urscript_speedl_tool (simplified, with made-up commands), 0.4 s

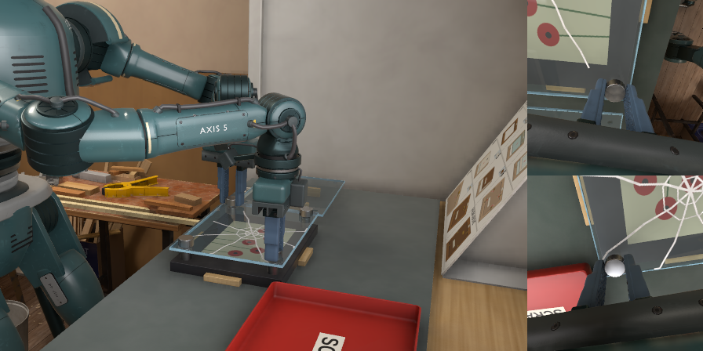R 25 360 824, -1 100 0, 24 0 97, 24. L -54 361 1069, -1 100 1, -90 -1 43, 24. Base. Camera 431, 1 28 96, 100 -2 0

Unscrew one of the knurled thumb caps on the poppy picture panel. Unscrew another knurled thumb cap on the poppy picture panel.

right: speedl(in_tool([0.000, 0.000, 0.000, -0.01, 0.00, 0.04]), a=5)
right: rq_move(169)
left: speedl(in_tool([-0.001, 0.000, 0.000, 0.00, 0.00, 0.04]), a=5)
left: rq_move(172)
set_base([0.000, 0.000, 0.000])
